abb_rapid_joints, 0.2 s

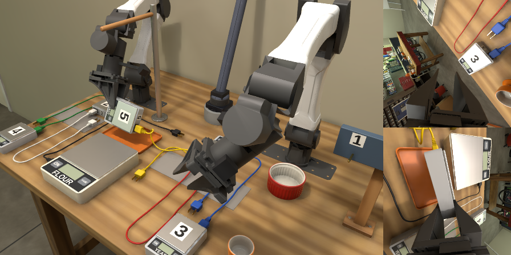R joints 17 -44 146 46 91 101, 265 -197 99, 52 14 -85, 85 5 53, 25. L joints -3 7 101 37 55 33, 452 201 164, 50 -55 -67, -21 68 -71, 37. Camera 818 483 576, -68 -49 -55, -59 81 0
T_ROB_R: MoveAbsJ [16.6,-44.2,146.2,45.8,91.0,101.1], vmax, fine, tool0;
T_ROB_R: g_MoveTo 24.6;
T_ROB_L: MoveAbsJ [-2.7,6.7,101.2,37.0,55.1,33.3], vmax, fine, tool0;
T_ROB_L: g_MoveTo 37.0;

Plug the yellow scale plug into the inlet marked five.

T_ROB_R: MoveAbsJ [17.0,-44.2,146.2,45.8,91.2,101.4], vmax, fine, tool0;
T_ROB_R: g_MoveTo 14.6;
T_ROB_L: MoveAbsJ [-4.2,8.2,101.1,31.4,58.6,35.9], vmax, fine, tool0;
